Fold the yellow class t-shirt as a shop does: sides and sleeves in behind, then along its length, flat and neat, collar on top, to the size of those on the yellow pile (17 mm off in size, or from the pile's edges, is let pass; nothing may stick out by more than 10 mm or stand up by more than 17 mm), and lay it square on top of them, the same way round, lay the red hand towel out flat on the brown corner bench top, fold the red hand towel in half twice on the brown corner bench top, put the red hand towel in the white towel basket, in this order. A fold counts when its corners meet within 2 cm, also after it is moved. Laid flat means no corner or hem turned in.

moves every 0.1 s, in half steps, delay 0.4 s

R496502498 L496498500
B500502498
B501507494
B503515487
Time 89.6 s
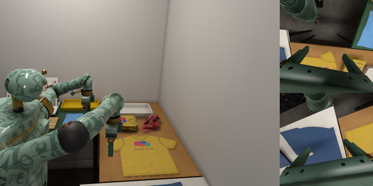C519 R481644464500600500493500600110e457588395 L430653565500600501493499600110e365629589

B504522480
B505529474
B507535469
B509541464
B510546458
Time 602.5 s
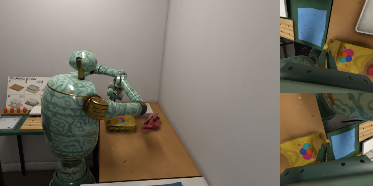C519 R457666627463593494408463485006e511640572 L452665663463593494592537515007e406612693

R527520504501500503500 L530520503501500503500
R529518505 L528520503
R527516504499500502500 L523518503
R521514504 L521514502499500502500
R514510503 L517510502
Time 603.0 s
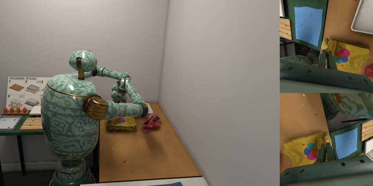C519 R464671628461592494409461485006e514642568 L460671665461592493591540514007e415616690

R511506501 L511506501
R504502500502500501500
hold
hold
hold
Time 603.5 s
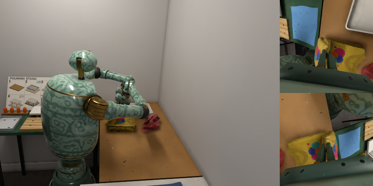C519 R470675629460592493410460486006e515643567 L466675665459591494590541514007e420619688

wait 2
R501502498 L503502499
R504504500499500502500 L504504500
R511508501 L509508500
R514512503 L515512501
R519516503 L519516503499498502500
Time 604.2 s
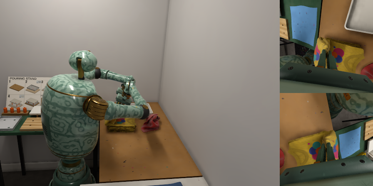C519 R471676629460591494410460485006e515643566 L466675666460591494590541514007e420619688

R523518503 L521520504
R525520503499500502500 L523522503
R525522503 L526522502
R525522503 L526522502
R527522504 L525524503499500502500
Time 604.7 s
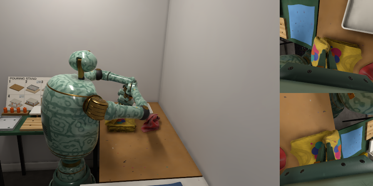C519 R475680630459591494410459486006e516644565 L471679667459591493590542515007e424622685

R525520503 L525522503
R524520505 L523520503
R522518504 L521520502
R521518504 L521520504
R523518503 L521520502
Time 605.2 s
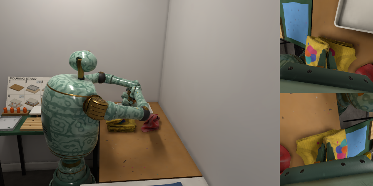C519 R482685631459591493410458486006e516645564 L477685668458590492589543515007e429626682

R523518503 L521518502
R519516503 L521516504
R516516504 L517516502
R514514503 L513514500
R514512503 L513512502
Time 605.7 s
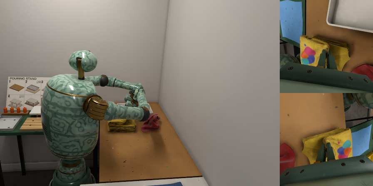C519 R489691633459591493410458486006e516646564 L484691669458590493589543515007e436631675

R513510502 L511510501
R510508503 L511510501
R506506501 L508508502
R504504500 L504506500
hold
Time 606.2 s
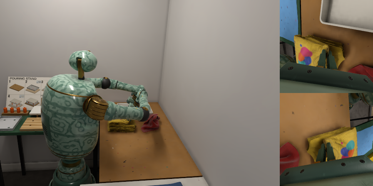C519 R493695633459591493410458486006e515646565 L488694670458591493589542515007e440634671

hold
L500498500
hold
hold
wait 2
R500502500 L500500500
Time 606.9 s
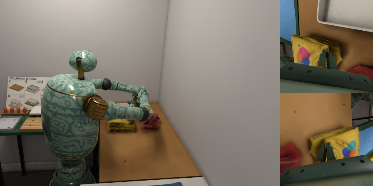C519 R494696634459591493410458486006e515646565 L490696670458591493589542515007e442635669

R500504500 L500502500501500498500
R501506498501500498500 L503506499500500496500
R503506499502498496500 L503506499500500496500
R504506500501500494500 L503506499501500494500
R504506502502500492505 L504506500502500492500
R502504501502500492500 L504506500502500492500
R503502499501500489500 L504504500501500489505
R504502500502500487500e499504497 L504504500502498487500
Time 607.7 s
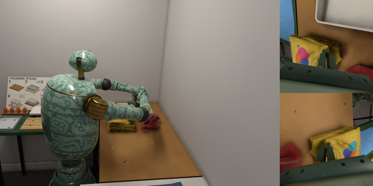C519 R495697634460591493410459485006e515647565 L490697670460591493590540515007e441636669

R506500501503500486507 L504502502503498486506
R504500500503500486500 L504500500502500483500
R504500500503500486506 L506500501502500483506
R506500501502500483500 L505500503503500486500
R507498499502500483508 L506498501503500486508
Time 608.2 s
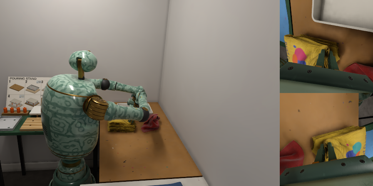C519 R496699634469595495406468485011e515647564 L491698670468595495593532515013e438637673

R507498499503500486500 L508498502502500483500
R508498502503500486508 L508498502502498483508
R508498502504500484500 L508498502503498486500
R508498502504500484508 L508498502503500486508
R509498500501500485500 L509498500504500484500
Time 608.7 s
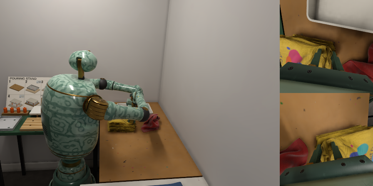C519 R497699634483598497403482484032e516646564 L493698671482598497597518515033e432638678

R509496500501500485508 L508496502502500483508
R508496502503500486500 L508494502501500485500
R506496501503500486504 L508494502503500486504
R507496499502500487500 L507496499504500488500
R504496500502500492500 L504498500502500492500
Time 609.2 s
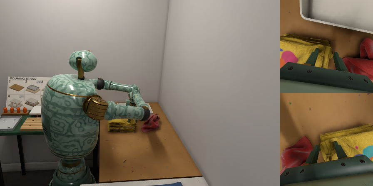C519 R500698635498600500401498484056e516644564 L496698671498600500599502516057e426640682

L502498501
hold
hold
hold
hold
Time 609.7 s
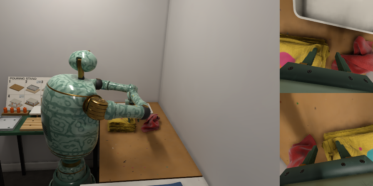C519 R502698635508600502402509484060e517642564 L498697671508600502598491516061e423641683

R498496499 L500496500
R500490500 L500490500
R501484498 L501482498
R501478498 L501478498
R500474500 L501476498
R500474500 L500474500
R498474499499500502500 L499474502499500502500
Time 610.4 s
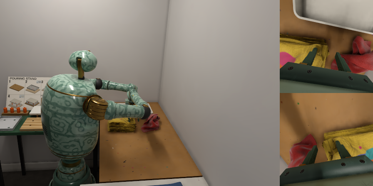C519 R502696635508600502402508484060e517642564 L498696671508600502598491516061e423641684

R496472498498500504500 L496472500498500504500
R493470496498500508500 L493470501498500508500
R491466496498500513500 L490466502498500513500
R492466494498500513500 L489466499497500514500
R490468493497500514500 L488466501497500514500
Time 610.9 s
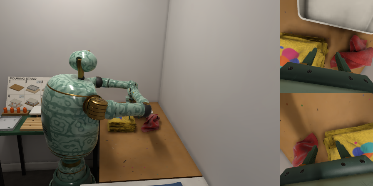C519 R502689635507600501401507484060e518637565 L498688671507600501598493516061e423636684

R489470495497500514500 L488470501499502515500
R491472496498500513500 L488474501498502513500
R494480495497500510500 L491480500500500509500
R495488497 L495486502499500506500
R496494498499500502500
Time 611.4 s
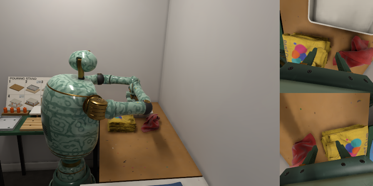C519 R500680634495600499401495484060e519633564 L495680672495600499599505516061e427629683

L498498499
R498498499
hold
hold
R500502500 L500502500
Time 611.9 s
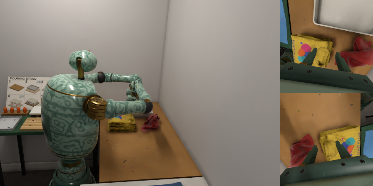C519 R499677633490599498402490484060e519632564 L494677672490599498598510516061e429626682

R498506499500500500495 L498504499500500500495
R498512499 L499510497501500498500
R496516498501500498496 L498514499501500498494
R496518500 L496518498501500498500
R496522500502500496495 L497522496499498497495
R496524500 L496526498500498496500
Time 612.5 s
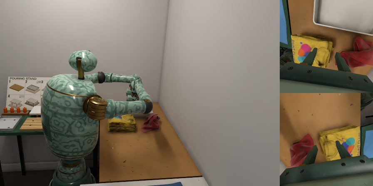C519 R499678633490599498402490484055e519633564 L494678672490599498598510516056e428627682

R496526498500500496494 L496526498502500496494
R496526498 L496526498502500496500
R496526500502500496496 L497526496500500496495
R494526499502500496500 L497526496
R494524499501500498496 L499522497501500498496
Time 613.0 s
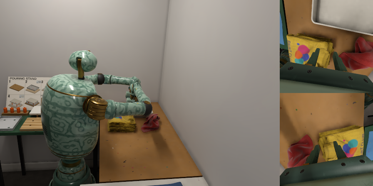C519 R498684633492600499402492484046e519636564 L493683672492600498598508516045e427630683

R496520498501500498500 L498520499502500496500
R498518499 L496518498
R498512499499500497500 L496512498
R498506499 L498506499
R498502499 L501502498
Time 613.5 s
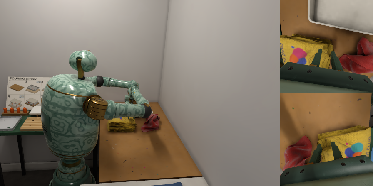C519 R497691633495600499401495484032e518641564 L493691671495600499599505516030e425636684

hold
hold
hold
R498500499 L498500499
R498504499 L498504499
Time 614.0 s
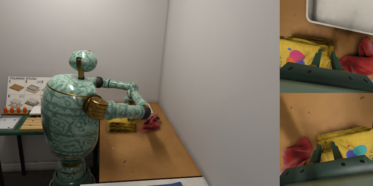C519 R496694633496600499401496484032e517642564 L493693671496600499599504516030e424637684

R498508499 L498508499
R500510500 L500508500
R498512499 L500510500
R498512499 L500512500
R498512499 L498512499
R498512499 L498512499
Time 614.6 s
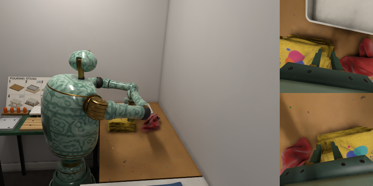C519 R496695633496600499401496484032e517642564 L493695671496600499599504516030e424638683

R498508499503500499497 L500508500
R500504500502500501496 L500504500500500500497
R500502500500500500509 L501502498501500498508
L499500497501500498490
L498500499
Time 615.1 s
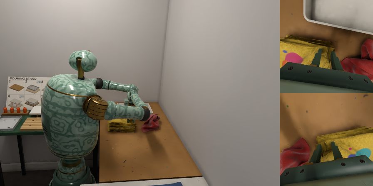C519 R496699633497600500401497484032e517645563 L493698671496600499599504516030e424640683

L500500500500500500506
L500500500
hold
hold
hold
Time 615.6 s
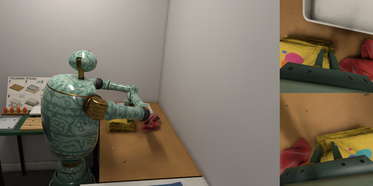C519 R496699633497600500401497484031e516645563 L493699671497600500599503516018e424640683

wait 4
R496500498500500500496 L498500499500500500496
R495500497500500500490 L496500500500500500490
R492500498 L494500499
R492500498500500500493 L494500499500500500497
R494500499 L494500499
R494500499500500500497 L494500499500500500496
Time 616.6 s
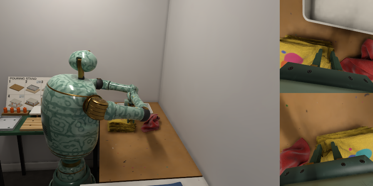C519 R496699633497600500401496484027e516645563 L493699671496600500599504516025e424640683

R494500499 L495500497
R495500497500500500497 L495498497500500500497
R496500498
R496500498500500500497 L496500500500500500497
R496500500 L496500500
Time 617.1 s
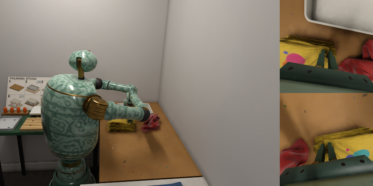C519 R494699633496600500401496484012e516646563 L491699671496600500599504516012e423640684

R496500500 L496500500
R496500500 L496500500
R494500499 L494500499
hold
hold
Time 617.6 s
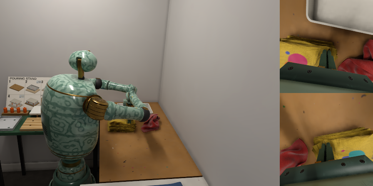C519 R493699633496600500401496484003e516646563 L490698671497600499599504516003e422640684

hold
hold
R500496500499500502500 L500496500499500502500
R501494498499500506500 L500494500499500506500
R503490499500500509500 L501490498500500509500
R504488500499500511500 L503486499499500511500
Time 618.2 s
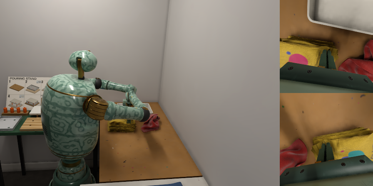C519 R492699633496600500401496484003e516646564 L489698671496600499599504516003e421640685

R504486500498500513500 L503486499498500513500
R504486502498500513500 L503486499498500513500
R504488502497500510500 L501488498497500510500
R503492499499500506500 L501492498499500506500
L500494500
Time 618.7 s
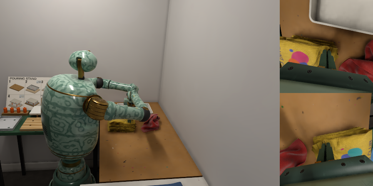C519 R493697633489599499402489484003e516645563 L490696671489599498598511516003e425638683

R498498499
R498498499
hold
hold
hold
